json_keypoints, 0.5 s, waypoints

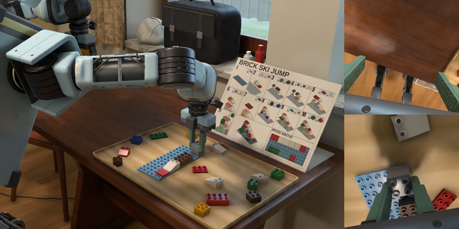R 495 -441 45, 0 0 -100, -7 -100 0, 31. L 429 32 245, 0 0 -100, 0 -100 0, 110. Base. Camera -590 -1145 711, 74 55 -39, 60 -80 2
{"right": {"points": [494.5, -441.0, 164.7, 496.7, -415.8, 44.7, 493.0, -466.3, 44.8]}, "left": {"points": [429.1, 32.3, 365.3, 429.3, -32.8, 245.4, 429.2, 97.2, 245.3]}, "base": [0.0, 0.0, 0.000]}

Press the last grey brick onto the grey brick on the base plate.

{"right": {"points": [493.0, -441.3, 163.8, 494.0, -431.4, 43.8, 492.5, -451.4, 43.8]}, "left": {"points": [431.0, 31.5, 365.0, 431.0, -33.6, 245.0, 430.9, 96.4, 245.0]}, "base": [0.1, 0.1, 0.000]}
